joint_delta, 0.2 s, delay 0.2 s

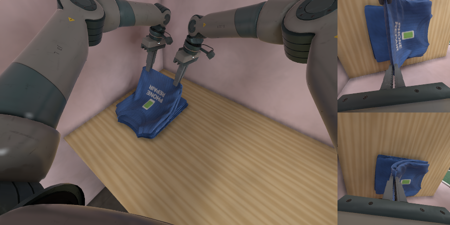R joints 106 -5 -125 57 -38 62 -21, 689 130 191, -10 27 -96, -90 39 20, 6. L joints 103 18 -123 51 107 -88 -86, 768 304 192, -11 27 -96, -91 37 21, 7. Torso joints 721. Base. Head 15 50. Camera 132 21 642, 62 16 -77, 26 -97 0

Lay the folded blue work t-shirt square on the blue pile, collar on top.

R475493487478482486494499 L470487505472485528484499
